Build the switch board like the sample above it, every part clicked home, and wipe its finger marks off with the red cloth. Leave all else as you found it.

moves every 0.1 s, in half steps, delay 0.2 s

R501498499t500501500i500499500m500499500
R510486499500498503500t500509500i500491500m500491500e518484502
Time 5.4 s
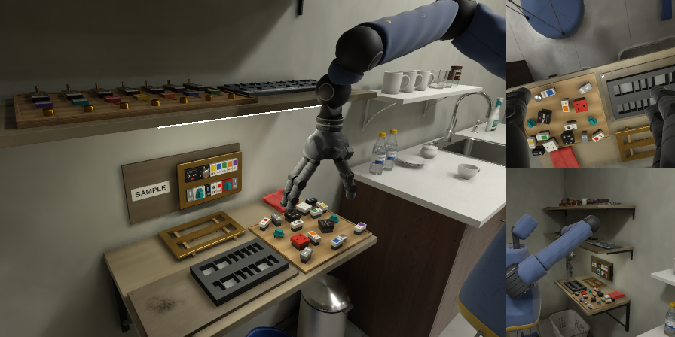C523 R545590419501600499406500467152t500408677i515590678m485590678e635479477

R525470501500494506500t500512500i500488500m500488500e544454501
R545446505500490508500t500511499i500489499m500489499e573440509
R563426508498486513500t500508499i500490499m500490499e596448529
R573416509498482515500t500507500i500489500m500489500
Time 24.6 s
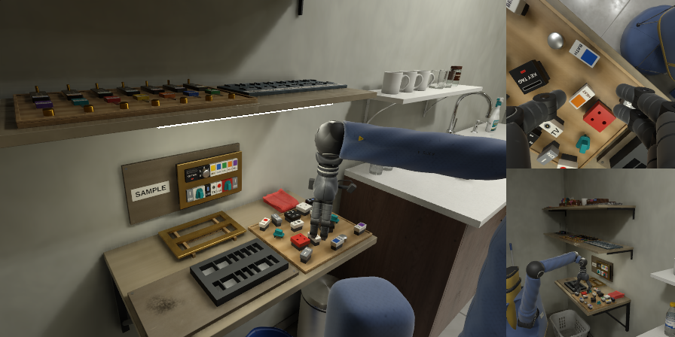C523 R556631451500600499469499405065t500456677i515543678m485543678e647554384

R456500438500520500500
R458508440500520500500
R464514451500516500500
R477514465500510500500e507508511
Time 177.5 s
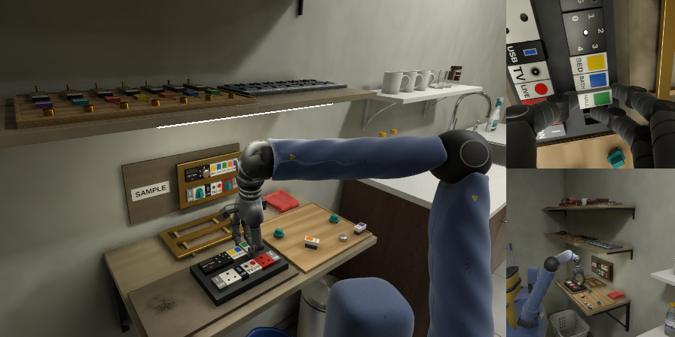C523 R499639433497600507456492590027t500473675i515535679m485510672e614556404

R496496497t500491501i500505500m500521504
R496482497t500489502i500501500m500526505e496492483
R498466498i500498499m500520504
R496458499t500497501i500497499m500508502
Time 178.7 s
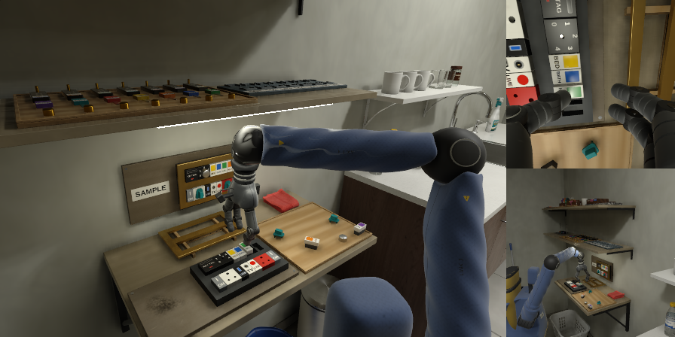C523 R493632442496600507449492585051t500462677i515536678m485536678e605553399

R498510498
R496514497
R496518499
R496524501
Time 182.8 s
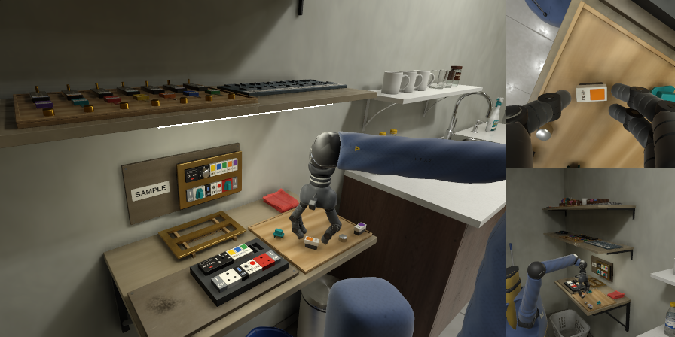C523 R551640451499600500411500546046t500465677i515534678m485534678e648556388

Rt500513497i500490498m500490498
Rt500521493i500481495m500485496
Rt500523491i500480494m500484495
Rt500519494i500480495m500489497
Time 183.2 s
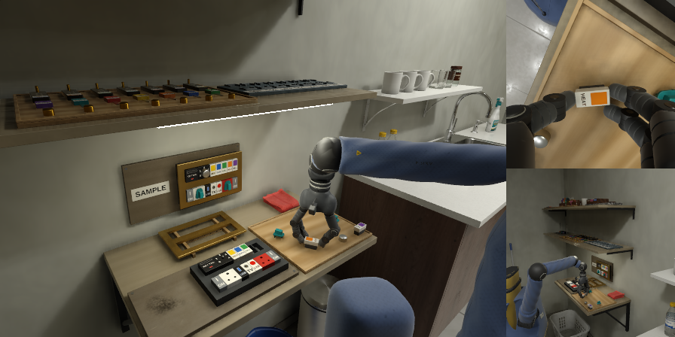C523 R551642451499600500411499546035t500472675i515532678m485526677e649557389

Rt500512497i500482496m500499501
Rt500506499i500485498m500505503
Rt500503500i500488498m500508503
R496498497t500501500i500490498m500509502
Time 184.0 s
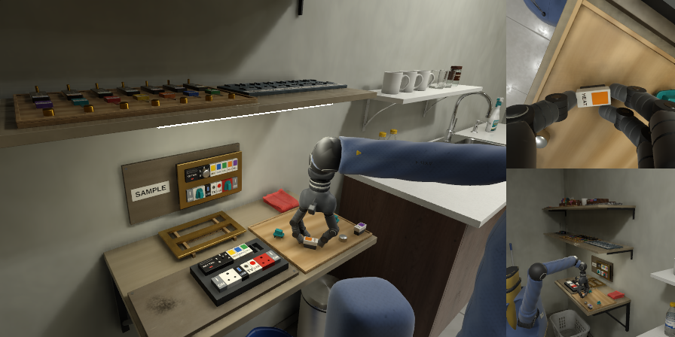C523 R550642450500600500412500547034t500471676i515532678m485524677e646555388

R418466477500528500500t500501499m500503500e442486510
R403472471500532500500i500496499e435490521
R397482470500534500500t500501499m500502500e431496529
R397490472500534502500t500502499i500495499m500500501e431500531
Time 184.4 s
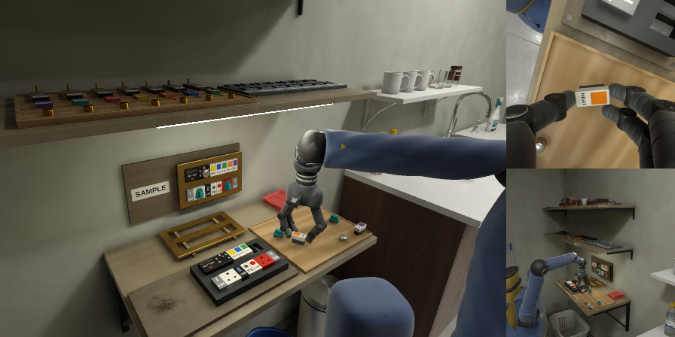C523 R535635446500600500421500562037t500470677i515532678m485527677e633552390

R407492473500532502500t500506499i500493499m500497500e438502528
R421492475500526502500t500509498i500491498m500494499e444502525
R436494481500522502500t500510498i500491498e455504522
R450496485500518502500t500507498i500492498m500497499e465504518
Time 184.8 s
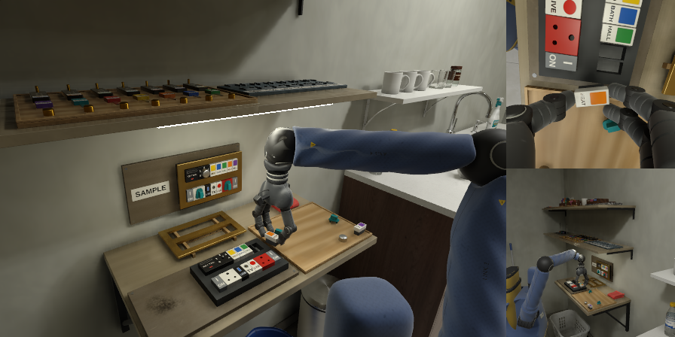C523 R515633441500600500438500579036t500470676i515531678m485527678e618551394

R463498489500512502500t500504499i500493498m500501500
R477498493500506502500t500502500i500494499m500503501
R491498495t500501500
R497498495i500495499m500503501
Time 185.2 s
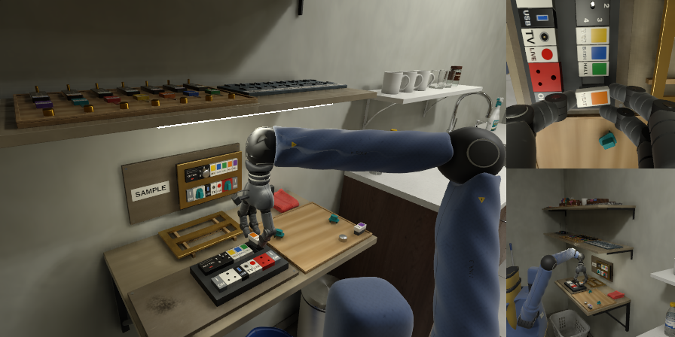C523 R505632438500600500448500585034t500471676i515532678m485524677e612552397

R498498498500500500500
Rt500502499i500496499m500502500
hold
Rt500501499
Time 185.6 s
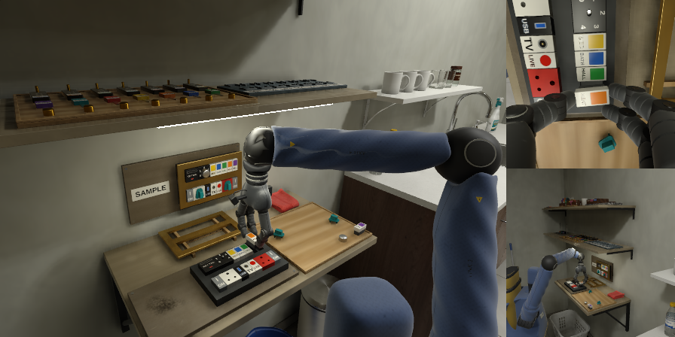C523 R504632438500600500448500586037t500470677i515532678m485527678e612552397

R497500495500504500500
R495502493500510500500t500503499i500495499
R495502493500510500500t500506499i500494499m500498500
R497502495t500508498i500492498m500496499
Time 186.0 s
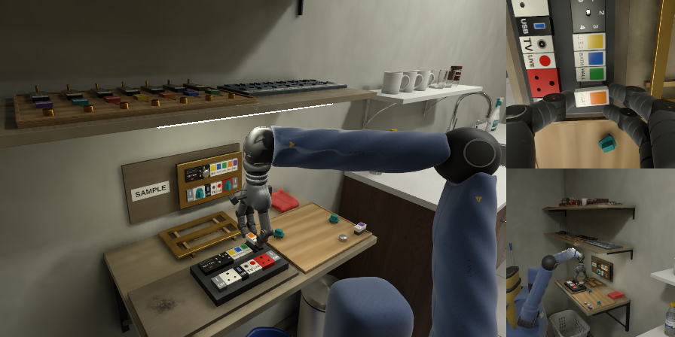C523 R504633438500600500450500587038t500469676i515531678m485528678e612553398

R498506498t500508498
R498510500t500505499i500493499m500498500
R498508498t500504499i500494498m500501500
Rt500502500i500495499
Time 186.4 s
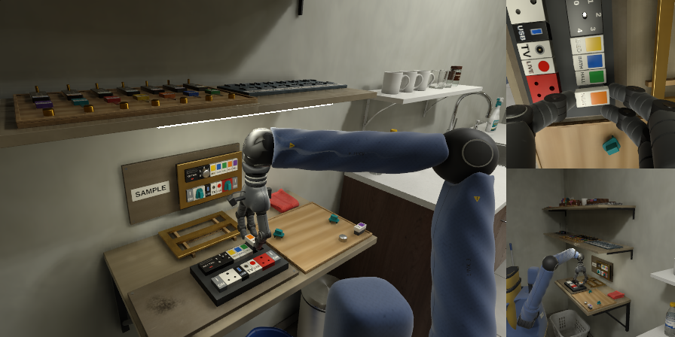C523 R503634437500600500453500588035t500471676i515531678m485525677e612553400

Rm500502501
Rt500501500i500495499m500502501
Ri500496499
R498498498500502500500m500502500
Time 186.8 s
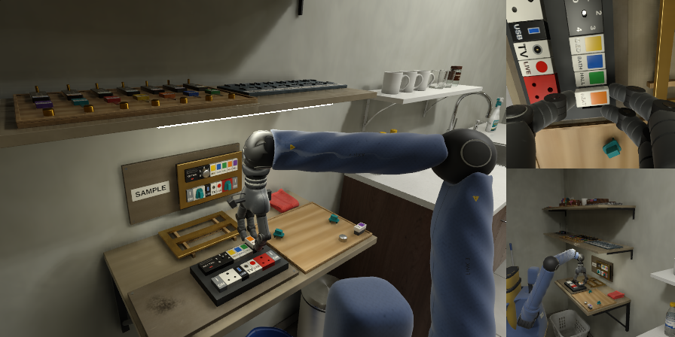C523 R503635437499600500453500588036t500470677i515532678m485526678e612554400

R500498498
R500500498500502498500
R498502498
R496504497
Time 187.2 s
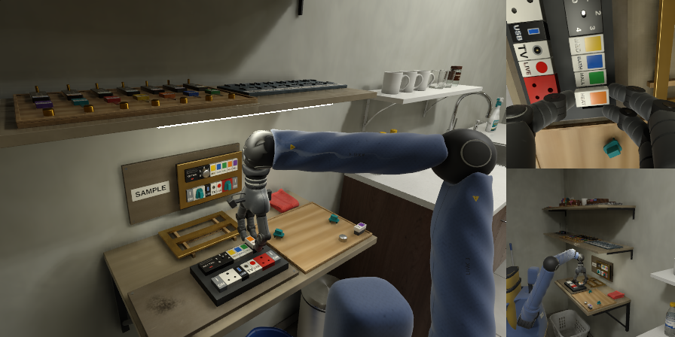C523 R504635437499600499454500589038t500469677i515532678m485528678e612554400

R498504498
R500502498
R498502498
R498502498m500499500
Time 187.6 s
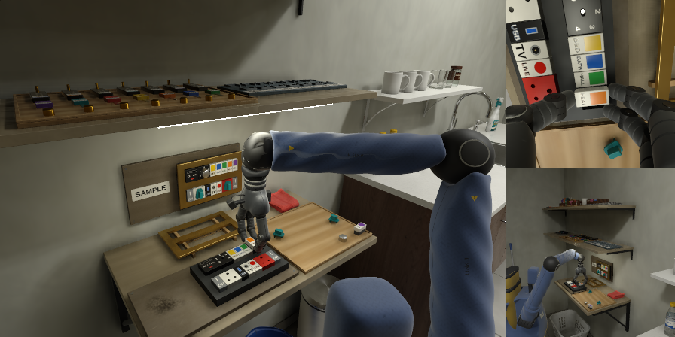C523 R504636437500600499454501589038t500469677i515532678m485528678e612554401

hold
hold
hold
R499498496502502500500t500510497i500490498m500494499
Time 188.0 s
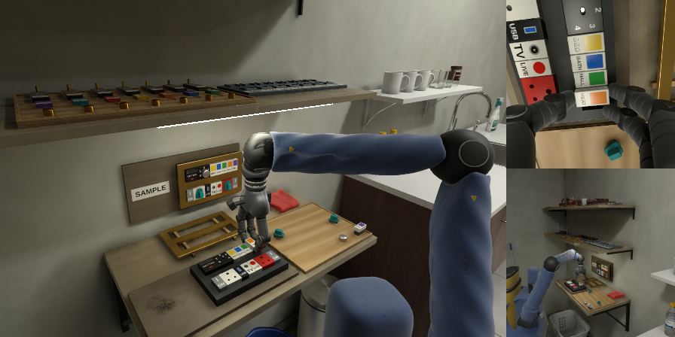C523 R504637437500600499454501589037t500469677i515532678m485528678e612554401

R499500496t500523492i500480494m500485495
R499504496508500503500t500534485i500470490m500476491
R498510498511500506500t500534484i500467488m500479491
R500514498509500505500t500531486i500465488m500487495
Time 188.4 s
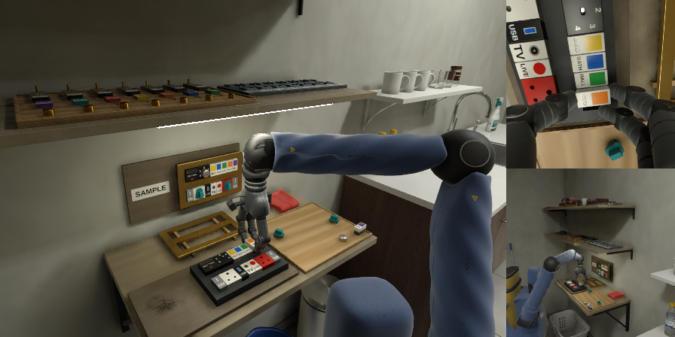C523 R504637437499600502455498589027t500474675i515533678m485514673e614555402

R498518502t500528488i500467489m500499501e515508512
Rt500526490i500470490m500503503
R496508501t500525490i500471491m500501501
Rt500523491i500473492
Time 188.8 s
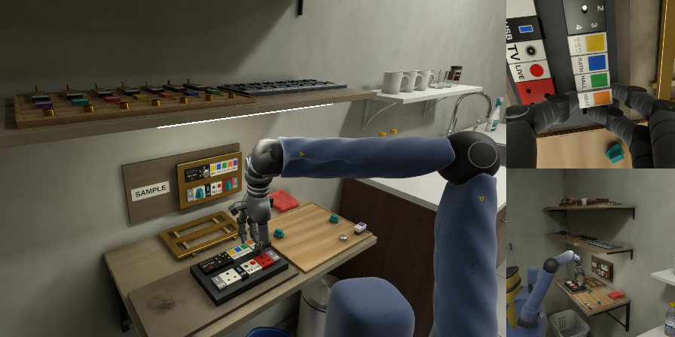C523 R504639436497600506455493589022t500476675i515534679m485507671e617555403

Rt500521492m500501500
Rt500516495i500480495
R498504502t500506499i500493499
R498500502t500499500i500501500
R498500502t500498500i500502500m500502501
R498500502t500498500i500503500m500504501
Rt500497500i500504500m500506501
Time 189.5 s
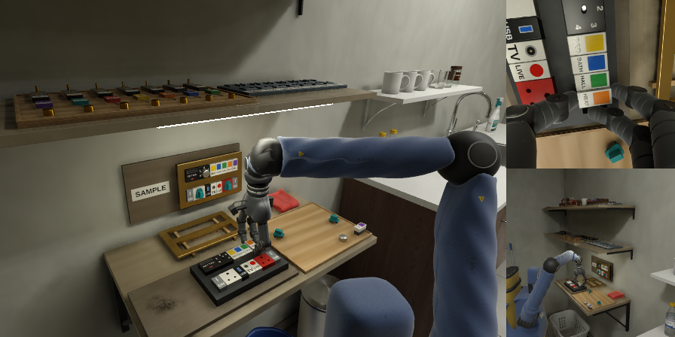C523 R504639437497600506455494589026t500473675i515535679m485507671e617555403

R498496500t500491500i500505499m500524504
R498482498t500489501i500501499m500524505
R498466498i500498499
R496460499502498500500t500497501m500509502
